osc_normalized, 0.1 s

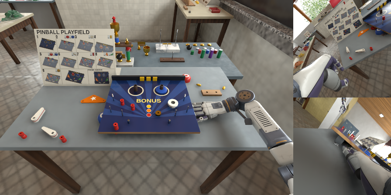R 493 -361 749, 10 38 -92, 19 90 40, 30, tips 55 104 74, 27 143 97, 4 155 100, -18 146 96, -40 123 85. L 377 438 1007, 0 0 -100, -99 11 0, 15, tips 16 -26 124, 15 -68 126, 6 -44 74, -10 -40 66, -21 -39 60. Base. Head -13 44. Camera 129 -17 1331, 70 -16 -69, -22 -98 0

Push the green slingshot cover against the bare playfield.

[-0.009, -0.091, 0.026, -0.079, -0.016, 0.005, 0.69, 0.000, 0.000, 0.000, 0.000, 0.000, 0.000, 0.000, 0.000, 0.000, 0.000, 0.000, 0.000, 0.000, 0.000, 0.000, 0.000, 0.000, 0.000, 0.000, 0.000, 0.000, 0.68, 0.000, 0.000, 0.000, 0.000, 0.000, 0.000, 0.000, 0.000, 0.000, 0.000, 0.000, 0.000, 0.000, 0.000, 0.000, 0.000, 0.000, 0.000, 0.000, 0.000]
